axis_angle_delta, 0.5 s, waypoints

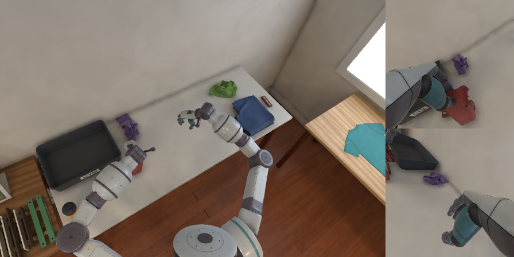R 870 -381 169, 0 0 -100, 90 43 0, 50, tips 21 23 153, 29 94 155, 6 93 154. L 832 21 196, 1 0 -100, -100 -2 -1, 7, tips 21 -40 154, 30 -68 154, 6 -67 155. Base. Camera 142 183 1546, 41 -36 -84, -55 -83 8

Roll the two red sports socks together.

right position: 0.0 0.0 0.0; gripper: 5.0; thumb: 0.0 0.0 0.0; index: 0.0 -0.1 0.0; middle: 0.0 0.0 0.0
left position: -3.6 7.1 -0.2; rotation: 0.62 0.78 -0.02 0.6; gripper: 0.0; thumb: 0.3 -3.1 -1.1; index: -0.1 1.7 -0.7; middle: 0.0 1.0 -0.5
base: 0.0 0.0 0.0
